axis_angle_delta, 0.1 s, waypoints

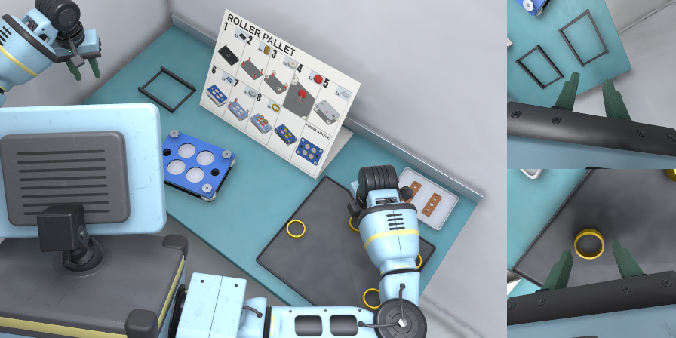R 417 -538 43, 1 1 -100, -88 -47 -1, 59. L 627 180 252, 0 0 -100, -30 96 0, 36. Base. Camera -142 -366 1231, 49 9 -87, 14 -99 -2

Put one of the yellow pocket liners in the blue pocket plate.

right position: 0.1 0.0 -0.1
left position: 0.0 0.0 0.0; rotation: -0.50 -0.13 -0.86 0.6
base: 0.0 0.0 0.0
